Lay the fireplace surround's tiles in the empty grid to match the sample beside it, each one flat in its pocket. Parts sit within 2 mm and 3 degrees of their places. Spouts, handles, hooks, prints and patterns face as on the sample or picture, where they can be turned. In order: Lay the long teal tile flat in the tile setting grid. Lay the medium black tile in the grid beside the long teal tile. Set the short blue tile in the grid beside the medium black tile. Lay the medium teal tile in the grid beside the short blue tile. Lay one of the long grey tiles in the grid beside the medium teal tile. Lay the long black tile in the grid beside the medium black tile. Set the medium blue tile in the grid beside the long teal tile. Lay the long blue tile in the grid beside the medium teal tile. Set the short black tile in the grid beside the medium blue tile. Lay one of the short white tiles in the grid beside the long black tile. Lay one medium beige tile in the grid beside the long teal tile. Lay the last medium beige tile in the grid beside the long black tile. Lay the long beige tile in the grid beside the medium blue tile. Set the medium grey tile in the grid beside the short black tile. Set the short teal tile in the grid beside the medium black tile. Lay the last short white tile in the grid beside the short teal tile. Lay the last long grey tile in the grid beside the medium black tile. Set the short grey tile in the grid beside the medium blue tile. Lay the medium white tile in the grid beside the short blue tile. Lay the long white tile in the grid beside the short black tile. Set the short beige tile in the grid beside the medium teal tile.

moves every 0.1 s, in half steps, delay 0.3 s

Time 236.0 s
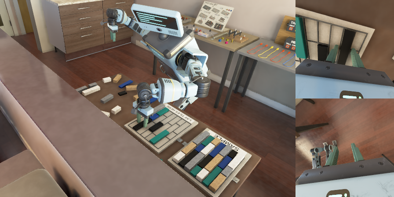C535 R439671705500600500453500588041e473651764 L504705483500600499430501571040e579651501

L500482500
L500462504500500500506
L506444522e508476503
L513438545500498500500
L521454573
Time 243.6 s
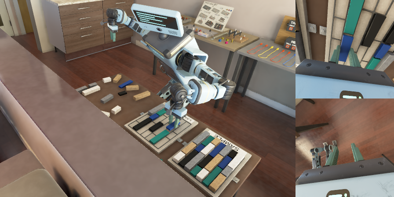C535 R439671705500600500453500588041e473651764 L546701478501600499430501572027e616658509

L500508500
L500516500
L500518500
L500516500
L500512500
L502510500
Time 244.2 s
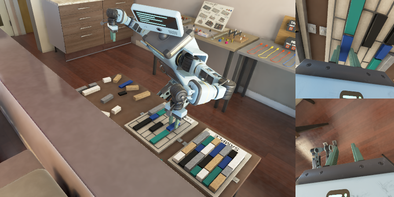C535 R439671705500600500453500588041e473651764 L546703478501600499430501572027e616658509

hold
L502504498
L500504498500500500500
hold
L502504498500500500513
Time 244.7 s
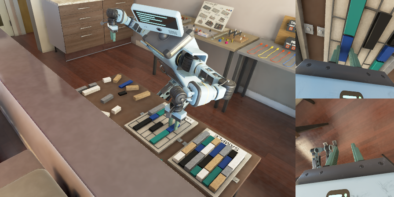C535 R439671705500600500453500588041e473651764 L546706478501600499430501572027e617658509

L502502498
L500498500
L500494500
hold
L500498500
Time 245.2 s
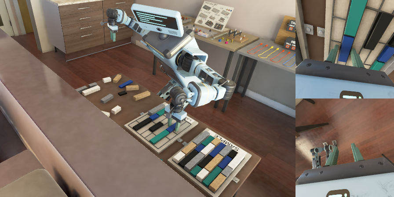C535 R439671704500600500453500588041e473651764 L547706477501600500431501572040e617658509

hold
hold
L500480500
L498460504500500500506
L486444523
L471438546
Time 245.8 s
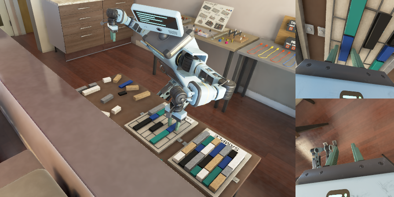C535 R439671705500600500453500588041e473651764 L547705478501600500431501572040e617658509

L457454569500498500500
L448478586
L443494594500498500500
L441498595500496500500
L441500597
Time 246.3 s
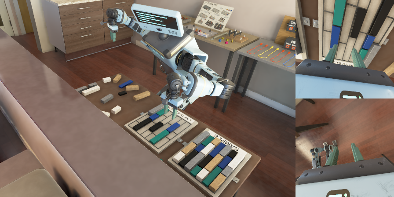C535 R439671705500600500453500588041e473651764 L539692489501600499430501571046e613656508

Re500500498 L441500597502498500500e441480484
L443500596502496500500e435476487
L443500594
L443502596502498500500
L441500595502496502500
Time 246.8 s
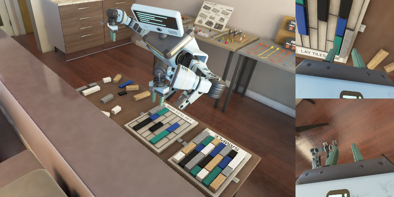C535 R439671705500600500453500588041e473651764 L524691515501600499428501569046e600653504

L441500595
L441500597500498500500e396476509
L443500594500498500500e397474517
L443498594502496502500e400474525
L443500594502496500500
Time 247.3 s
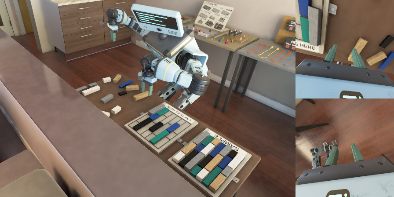C535 R439671705500600500453500588041e473651764 L508691542501600499426501567046e576648502

L441498597500496500500
L443500596
L443500594500498502500e408482555
L443502592502498502500
L444506590
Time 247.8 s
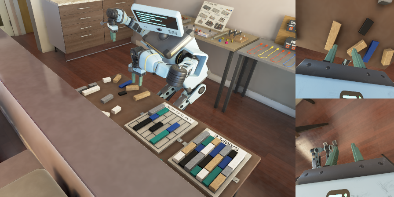C535 R439671705500600500453500588041e473651764 L492691568501600499424502565046e547642510

L453514578500498500500
L466520557
L478522534
L489522515
L496518506
